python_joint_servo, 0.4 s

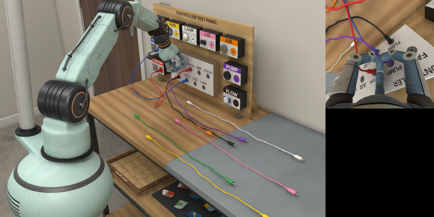R joints -27 49 63 -20 43 21, 659 289 139, 39 -1 -92, 88 31 37, 0, tips 0 -1 131, 9 4 131, -7 4 131. Torso joints 290. Base. Camera -428 -1063 828, 53 72 -45, 79 -62 -7
arm.servo_j([-0.470, 0.851, 1.107, -0.354, 0.743, 0.371])
arm.gripper.move(0.000)
arm.move_thumb(0.000, -0.001, 0.131)
arm.move_index(0.009, 0.004, 0.131)
arm.move_middle(-0.007, 0.004, 0.131)
torso.move(0.290)
base.move(0.000, 0.000, 0.000)

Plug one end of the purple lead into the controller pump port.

arm.servo_j([-0.473, 0.833, 1.125, -0.357, 0.745, 0.379])
arm.gripper.move(0.026)
arm.move_thumb(0.000, -0.024, 0.133)
arm.move_index(0.018, 0.011, 0.133)
arm.move_middle(-0.016, 0.009, 0.133)
base.move(0.000, 0.000, -0.001)
